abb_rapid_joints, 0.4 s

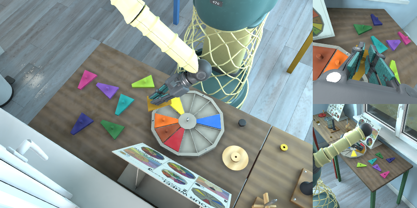R joints 110 9 53 116 65 97 145, 685 -18 915, 60 -54 -59, -64 -77 6, 13. Torso joints 638. Camera 1171 336 1977, -39 -28 -88, -53 85 -4
MoveAbsJ [110.4,8.8,53.0,115.7,64.8,97.1,145.2], vmax, fine, tool0;
g_MoveTo 12.7;
Set_torso [638.5];

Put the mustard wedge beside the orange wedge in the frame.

MoveAbsJ [111.3,1.6,51.3,107.4,80.3,100.2,155.8], vmax, fine, tool0;
g_MoveTo 0.4;
Set_torso [639.7];
